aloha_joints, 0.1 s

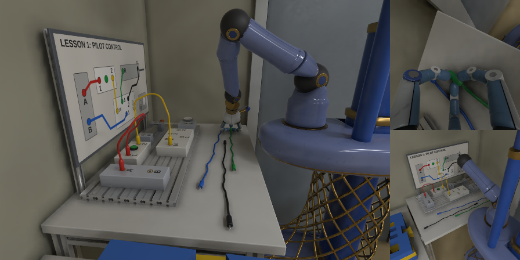R joints -21 55 -49 137 -39 -8 -60, 324 -267 6, -2 -56 -83, 3 83 -56, 15, tips 0 -18 132, 12 6 132, -14 6 132. Torso joints 536. Base. Camera 375 848 378, 12 -94 -32, -99 -12 -1
[-0.362, 0.967, -0.860, 2.396, -0.673, -0.146, -1.047, 0.11, 0.000, -0.018, 0.132, 0.012, 0.006, 0.132, -0.014, 0.006, 0.132, 0.536, 0.000, 0.000, 0.000]

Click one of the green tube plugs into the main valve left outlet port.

[-0.362, 0.974, -0.859, 2.392, -0.671, -0.146, -1.046, 0.00, 0.000, -0.014, 0.130, 0.008, 0.005, 0.130, -0.008, 0.005, 0.130, 0.536, 0.000, 0.000, 0.000]
